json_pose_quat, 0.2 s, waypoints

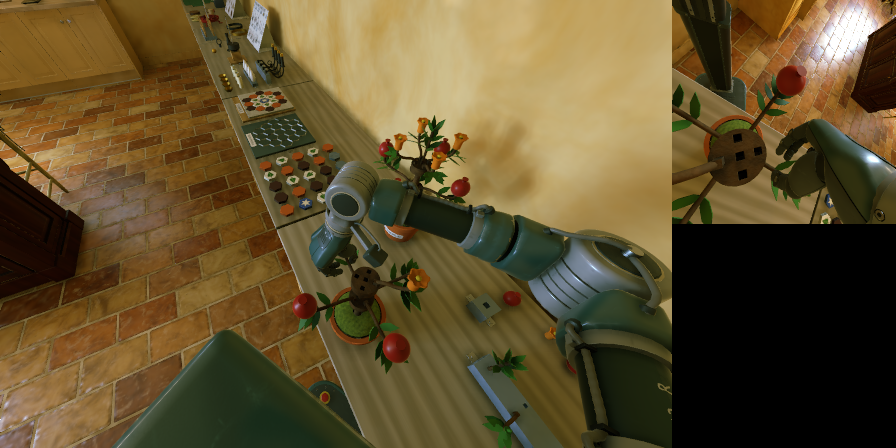R 343 173 1107, 38 -21 -90, -72 54 -43, 22, tips 15 29 124, 24 65 126, 6 65 125, -10 40 66, -21 40 59. Base. Camera 116 42 1595, 50 34 -79, 56 -83 0
{"arm": {"position": [0.343, 0.173, 1.107], "rotation": [0.125, -0.445, 0.867, -0.186], "gripper": 0.022, "thumb": [0.015, 0.029, 0.124], "index": [0.024, 0.065, 0.126], "middle": [0.006, 0.065, 0.125], "ring": [-0.010, 0.040, 0.066], "little": [-0.021, 0.040, 0.059]}, "base": [0.000, 0.000, 0.000]}

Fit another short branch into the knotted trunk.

{"arm": {"position": [0.358, 0.162, 1.112], "rotation": [0.123, -0.437, 0.871, -0.187], "gripper": 0.020, "thumb": [0.015, 0.031, 0.124], "index": [0.024, 0.063, 0.125], "middle": [0.006, 0.064, 0.125], "little": [-0.021, 0.039, 0.060]}}
